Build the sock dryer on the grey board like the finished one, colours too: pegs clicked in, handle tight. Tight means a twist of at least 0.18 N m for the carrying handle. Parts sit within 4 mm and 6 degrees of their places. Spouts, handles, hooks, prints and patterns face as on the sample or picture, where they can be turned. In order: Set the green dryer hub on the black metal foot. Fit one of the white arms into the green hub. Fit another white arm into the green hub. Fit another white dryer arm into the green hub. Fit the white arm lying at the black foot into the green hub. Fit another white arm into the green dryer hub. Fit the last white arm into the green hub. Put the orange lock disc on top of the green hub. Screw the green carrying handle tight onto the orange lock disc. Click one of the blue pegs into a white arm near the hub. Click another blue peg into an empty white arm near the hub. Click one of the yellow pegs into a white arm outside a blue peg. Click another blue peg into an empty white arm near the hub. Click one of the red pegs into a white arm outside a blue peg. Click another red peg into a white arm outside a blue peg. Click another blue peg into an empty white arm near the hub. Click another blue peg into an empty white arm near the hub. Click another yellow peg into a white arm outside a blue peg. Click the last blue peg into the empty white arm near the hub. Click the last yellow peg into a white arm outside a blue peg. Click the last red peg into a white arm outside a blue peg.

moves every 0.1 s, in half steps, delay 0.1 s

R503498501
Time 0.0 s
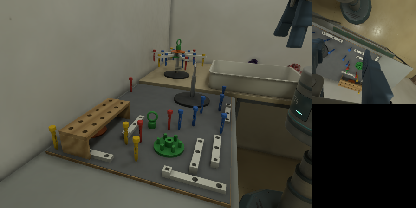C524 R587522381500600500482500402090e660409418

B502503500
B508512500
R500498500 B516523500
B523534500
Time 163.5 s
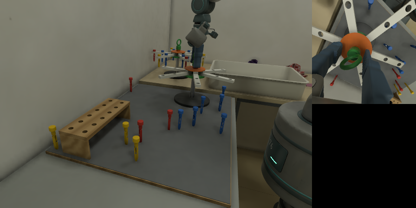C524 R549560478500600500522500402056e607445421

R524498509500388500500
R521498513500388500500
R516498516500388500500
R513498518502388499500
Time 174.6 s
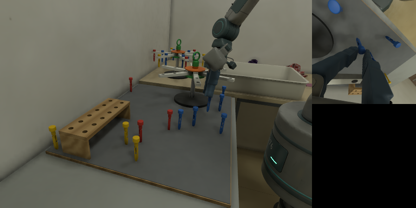C524 R555576437481595477495475403017e613441413

R524420553496516500500
R526414564496518500500
R527416566497518499500
R525420562497518499500
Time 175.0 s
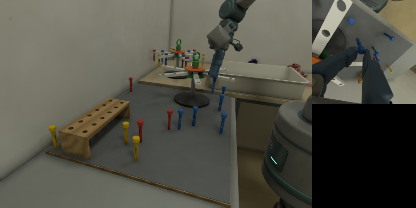C524 R560558450477594476483472405017e623438410

R522428554497516499500
R519436549498514501500
R519448544498514501500
R518460538498512501500
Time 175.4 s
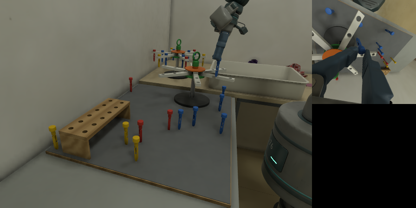C524 R565544462474594477472470409017e628437409

R511486526498508501500
R506508515500504500500
R503512505
hold
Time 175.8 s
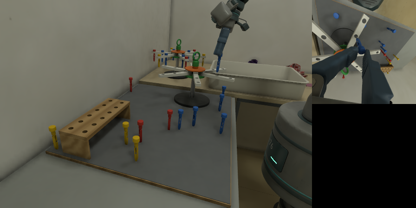C524 R566544466473594477469469410017e627437411

hold
hold
R503502498502492499500
R506506499501482497500
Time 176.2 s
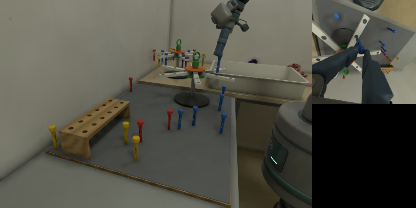C524 R566545466474594477471470409017e627437411

R503506498
R502504499
R502506496
R502512496
